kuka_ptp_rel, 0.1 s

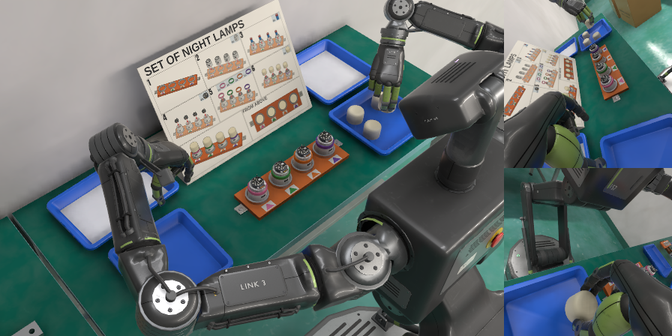R joints 83 66 -72 98 127 -102 -86, 366 -292 97, -1 0 -100, -59 81 0, 37, tips 15 18 124, 24 70 126, 6 70 125, -10 40 63, -21 39 57. L joints 112 70 -96 92 129 -83 -55, 431 312 171, -1 0 -100, -17 98 0, 40, tips 15 -9 124, 15 -84 125, 7 -43 74, -10 -40 66, -22 -39 59. Torso joints 289. Base. Camera -256 712 1106, 50 -44 -75, -66 -75 0

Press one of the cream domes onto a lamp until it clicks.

R: PTP_REL {A1 1.25, A2 -2.45, A3 -0.87, A4 0.96, A5 0.38, A6 1.95, A7 2.92}
R: GRIP(21.3)
R: SET_index({index_x -1.0, index_y -0.9, index_z 0.2})
R: SET_middle({middle_x -0.2, middle_y -1.0, middle_z 0.0})
R: SET_ring({ring_x 0.1, ring_y -0.4, ring_z -1.2})
R: SET_little({little_x 0.7, little_y 1.1, little_z -1.4})
L: PTP_REL {A1 0.15, A2 -0.07, A3 0.06, A4 -0.10, A5 0.05, A6 -0.17, A7 0.10}
L: GRIP(39.4)
SET_torso({t1 -1.5})
